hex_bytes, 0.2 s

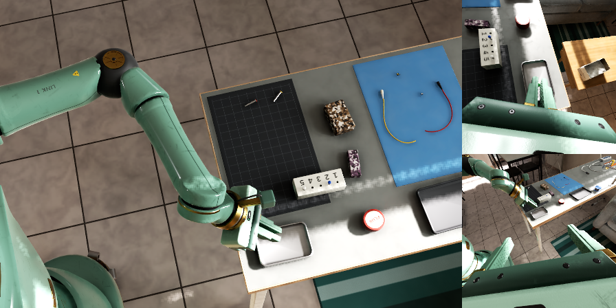R 17 927 -45, 20 54 82, 98 -12 -16, 110. L 68 1124 278, 63 77 -11, -18 0 -98, 6. Camera 1199, -1 93 37, 100 1 0

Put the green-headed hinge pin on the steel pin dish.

8008008008008008000007BD81A83B800800800F32
